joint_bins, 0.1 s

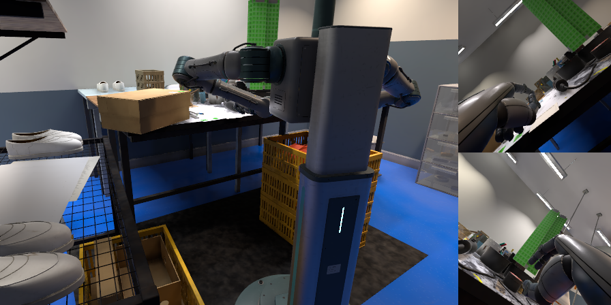R joints 34 67 109 134 -74 68 -92, 518 -112 879, 87 17 -47, 46 10 88, 28, tips 14 26 122, 24 69 123, 6 69 123, -9 31 79, -19 32 70. L joints 86 43 58 135 -134 -141 171, 479 127 823, 65 21 -73, -70 -21 -68, 0, tips 33 -78 95, 29 -110 115, 6 -29 74, -8 -26 69, -19 -28 64. Torso joints 705. Camera -800 504 1083, 92 -23 -32, -24 -97 1

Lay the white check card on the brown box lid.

128 128 128 128 128 128 128 77 128 128 128 128 128 128 128 128 128 128 128 128 128 128 128 111 128 135 122 113 121 127 0 128 128 128 128 128 128 128 128 128 128 128 128 128 128 128 128
